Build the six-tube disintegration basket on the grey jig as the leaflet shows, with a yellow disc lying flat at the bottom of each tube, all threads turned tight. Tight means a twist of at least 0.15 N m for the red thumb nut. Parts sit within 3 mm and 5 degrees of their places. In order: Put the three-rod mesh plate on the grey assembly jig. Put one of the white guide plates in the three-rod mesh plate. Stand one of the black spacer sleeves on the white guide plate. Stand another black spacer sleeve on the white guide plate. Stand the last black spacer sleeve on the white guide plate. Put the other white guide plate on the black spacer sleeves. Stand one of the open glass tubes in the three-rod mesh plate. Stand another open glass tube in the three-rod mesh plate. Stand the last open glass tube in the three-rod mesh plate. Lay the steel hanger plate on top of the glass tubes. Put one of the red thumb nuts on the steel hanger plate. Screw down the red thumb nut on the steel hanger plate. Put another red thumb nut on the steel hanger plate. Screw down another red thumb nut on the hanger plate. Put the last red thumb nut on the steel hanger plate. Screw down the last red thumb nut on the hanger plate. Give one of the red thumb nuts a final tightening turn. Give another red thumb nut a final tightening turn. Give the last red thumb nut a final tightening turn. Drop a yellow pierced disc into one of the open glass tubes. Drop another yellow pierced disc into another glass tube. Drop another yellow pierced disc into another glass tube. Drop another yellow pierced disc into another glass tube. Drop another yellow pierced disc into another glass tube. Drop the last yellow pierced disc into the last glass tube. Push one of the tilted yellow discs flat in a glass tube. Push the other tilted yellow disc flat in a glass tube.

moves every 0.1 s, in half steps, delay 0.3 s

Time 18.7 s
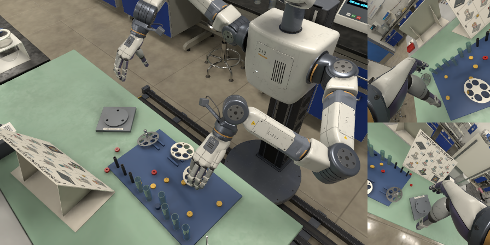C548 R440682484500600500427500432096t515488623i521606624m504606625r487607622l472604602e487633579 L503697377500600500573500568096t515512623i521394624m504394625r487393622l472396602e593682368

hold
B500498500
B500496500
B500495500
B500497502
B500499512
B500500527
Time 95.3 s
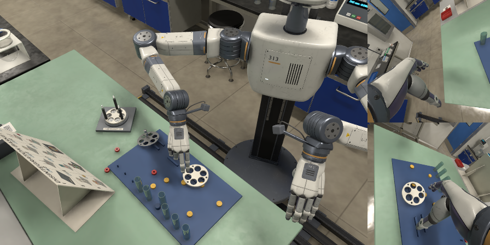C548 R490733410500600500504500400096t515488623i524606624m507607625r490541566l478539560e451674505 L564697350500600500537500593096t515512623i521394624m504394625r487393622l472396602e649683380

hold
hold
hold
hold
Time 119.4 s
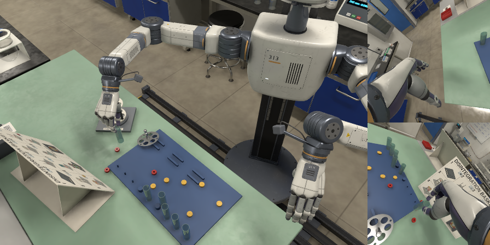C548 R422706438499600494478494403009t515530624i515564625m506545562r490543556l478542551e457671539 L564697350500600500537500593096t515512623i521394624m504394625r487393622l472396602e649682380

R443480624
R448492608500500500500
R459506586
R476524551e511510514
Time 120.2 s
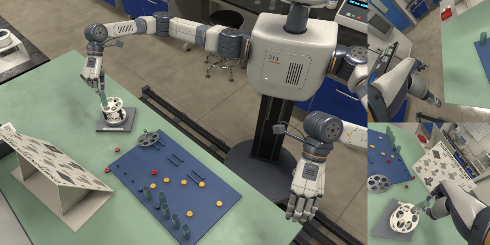C548 R402702480499600493478493403009t515530624i515564625m506545562r490543556l478542551e467676556 L564697350500600500537500593096t515512623i521394624m504394625r487393622l472396602e649682380

hold
R502502500500500502500
R502506498498500504500
R502508500496500506500
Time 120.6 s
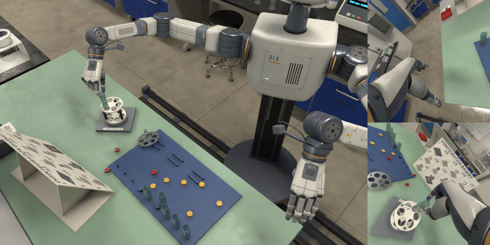C548 R402705480499600494478494403009t515530624i515564625m506545562r490543556l478542551e467676557 L564697350500600500537500593096t515512623i521394624m504394625r487393622l472396602e649682380

R502508500
R500508500
R500508500
R500508500t500512496
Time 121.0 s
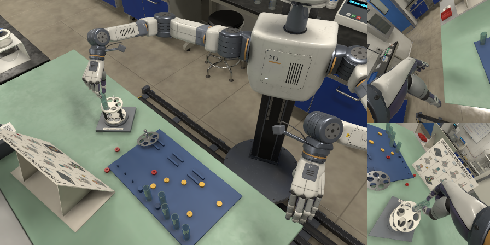C548 R402706480496600492479492403009t515530624i515564625m506545562r490543556l478542551e468676558 L564697350500600500537500593096t515512623i521394624m504394625r487393622l472396602e649682380

R500508500
R500508500
R500500500
hold
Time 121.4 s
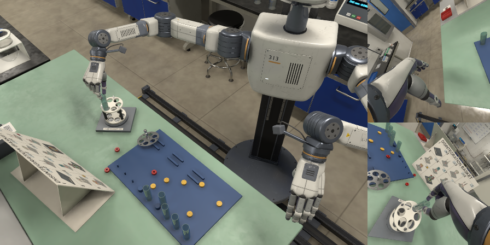C548 R402708480496600492479491403009t515530624i515564625m506545562r490543556l478542551e469677558 L564697350500600500537500593096t515512623i521394624m504394625r487393622l472396602e649682380

hold
hold
hold
hold
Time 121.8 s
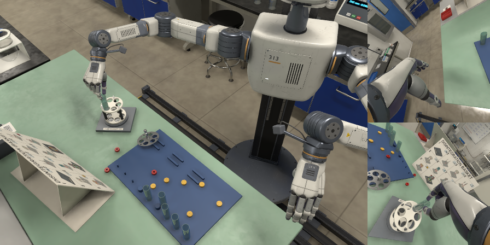C548 R402708480496600492479491403009t514530623i515564625m506545563r490543556l478542551e469677558 L564697350500600500537500593096t515512623i521394624m504394625r487393622l472396602e649682380

hold
R500494500
R500488500
hold
R500494500
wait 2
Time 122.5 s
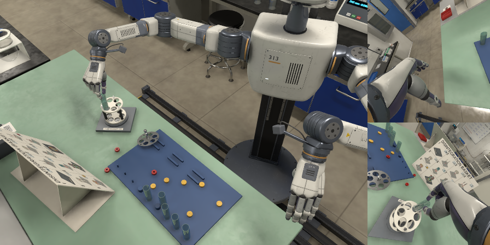C548 R402707480496600492479491403009t514530624i515564625m506545563r490543556l478542551e468676558 L564697350500600500537500593096t515512623i521394624m504394625r487393622l472396602e649682380

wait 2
R500500502498500500500
R498502502496500500500
R498506502
R500508500
